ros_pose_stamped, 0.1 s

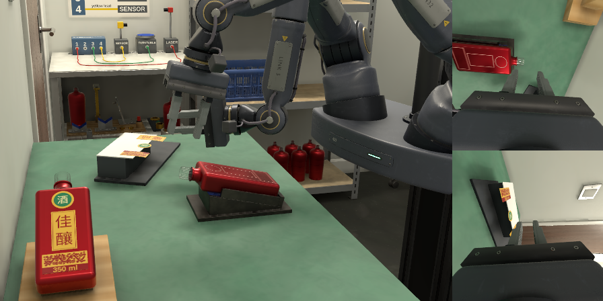R 548 -202 941, 77 -63 -12, 9 -7 99, 22. L 618 1 988, 23 -5 -97, 94 -25 24, 40. Base. Camera 1059 929 1291, -47 -82 -32, -87 49 2
right_pose: {position: {x: 0.5481, y: -0.2024, z: 0.9407}, orientation: {x: 0.675, y: 0.319, z: 0.284, w: 0.601}}
right_gripper: {position: 0.0219}
left_pose: {position: {x: 0.6180, y: 0.0012, z: 0.9881}, orientation: {x: 0.785, y: 0.607, z: 0.076, w: 0.092}}
left_gripper: {position: 0.0401}
base: {forward: 0.0000, left: 0.0000, turn_left: 0.000}

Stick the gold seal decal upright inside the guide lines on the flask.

right_pose: {position: {x: 0.5485, y: -0.2029, z: 0.9382}, orientation: {x: 0.676, y: 0.318, z: 0.284, w: 0.601}}
left_pose: {position: {x: 0.6182, y: 0.0014, z: 0.9883}, orientation: {x: 0.786, y: 0.607, z: 0.076, w: 0.092}}
base: {forward: 0.0000, left: -0.0001, turn_left: 0.000}
